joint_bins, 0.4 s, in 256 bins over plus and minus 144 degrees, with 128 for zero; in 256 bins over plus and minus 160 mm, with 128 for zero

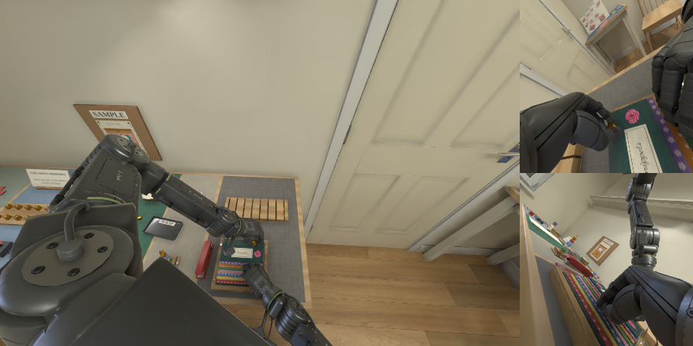R joints 11 9 -75 78 -23 7 36, 271 206 39, 17 62 -76, 20 73 65, 0, tips 7 36 101, 17 35 103, 3 42 106, -11 40 102, -23 40 92. L joints 68 62 -127 109 -8 -20 82, 377 237 49, 0 0 -100, -78 62 0, 7, tips 23 -30 103, 20 -52 105, 3 -46 103, -8 -34 50, -18 -33 45. Torso joints 868. Base. Head 33 46. Camera 119 48 739, 58 37 -72, 54 -84 0

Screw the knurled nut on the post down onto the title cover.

128 128 128 128 128 128 128 0 128 125 129 129 130 129 128 129 129 128 128 128 128 128 128 115 124 141 134 134 90 154 39 129 136 130 129 123 129 127 124 129 128 128 129 128 128 129 128 128 128 128 128 128
